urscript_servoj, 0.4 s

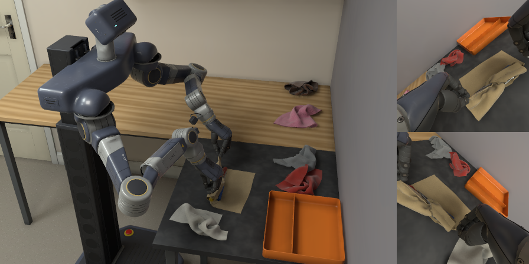R joints 39 72 -95 115 48 -80 68, 417 -70 86, -18 2 -98, 97 18 -18, 0, tips 14 42 123, 22 52 126, 4 50 125, -13 51 122, -28 53 109. L joints 60 67 -101 127 32 -77 70, 408 137 92, -1 -8 -100, -100 5 0, 0, tips 16 -42 125, 24 -51 126, 4 -46 125, -13 -47 122, -27 -49 109. Torso joints 535. Base. Camera 761 -1295 1129, -25 81 -54, 96 29 -1
servoj([0.6792, 1.2616, -1.6495, 2.0022, 0.8444, -1.3930, 1.1914]) # right
rq_move(255) # right
set_thumb([0.014, 0.042, 0.123]) # right
set_index([0.022, 0.052, 0.126]) # right
set_middle([0.004, 0.050, 0.125]) # right
set_ring([-0.013, 0.051, 0.122]) # right
set_little([-0.028, 0.053, 0.109]) # right
servoj([1.0406, 1.1656, -1.7681, 2.2210, 0.5659, -1.3387, 1.2184]) # left
rq_move(255) # left
set_thumb([0.016, -0.042, 0.125]) # left
set_index([0.024, -0.051, 0.126]) # left
set_middle([0.004, -0.046, 0.125]) # left
set_ring([-0.013, -0.047, 0.122]) # left
set_little([-0.027, -0.049, 0.109]) # left
set_torso([0.535])
set_base([0.000, 0.000, 0.0000])

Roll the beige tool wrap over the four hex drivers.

servoj([0.6796, 1.2621, -1.6471, 1.9877, 0.8481, -1.3847, 1.1790]) # right
rq_move(173) # right
set_thumb([0.014, 0.024, 0.124]) # right
set_index([0.022, 0.070, 0.126]) # right
set_middle([0.004, 0.070, 0.125]) # right
set_ring([-0.013, 0.070, 0.122]) # right
set_little([-0.028, 0.070, 0.109]) # right
servoj([1.0513, 1.1996, -1.7476, 2.2723, 0.6021, -1.3684, 1.2387]) # left
set_thumb([0.017, -0.064, 0.115]) # left
set_index([0.020, -0.036, 0.120]) # left
set_middle([0.005, -0.041, 0.123]) # left
set_base([0.000, 0.000, -0.0001])
